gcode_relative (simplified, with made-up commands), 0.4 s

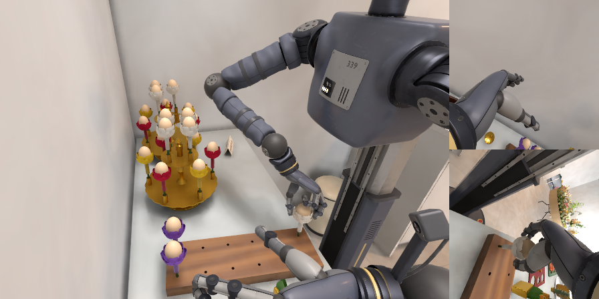R 170 54 137, 15 40 -91, -94 35 -1, 55, tips 15 12 124, 23 84 125, 6 81 125, -10 40 66, -22 39 60. L 479 323 407, 54 -83 -16, -84 -53 -10, 96, tips 15 12 123, 21 -106 124, 4 -106 125, -13 -107 122, -28 -104 102. Base. Camera 554 507 691, -24 -81 -53, -96 26 3

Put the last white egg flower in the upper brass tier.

T1 G91 G1 X0.0 Y0.0 Z0.0 A0.0 B0.0 C0.0 S35.6
T1 M100 (thumb) 0.2 5.8 -0.2
T1 M100 (index) 0.0 -3.2 0.0
T1 M100 (middle) 0.2 -3.1 0.2
T1 M100 (ring) 0.1 -0.1 -5.1
T1 M100 (little) 0.5 0.1 -5.4
